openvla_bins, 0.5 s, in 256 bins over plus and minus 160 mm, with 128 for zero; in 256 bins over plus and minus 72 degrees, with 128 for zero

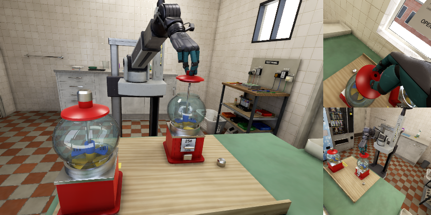R 105 -133 567, 11 92 38, 37 32 -87, 22, tips 15 27 122, 24 63 123, 6 64 123, -8 28 65, -17 31 57. Base. Camera 401, 6 -95 -32

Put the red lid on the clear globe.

128 139 131 128 128 128 19 128 128 128 128 128 128 128 128 128 128 128 128 128 128 128 128 128 128
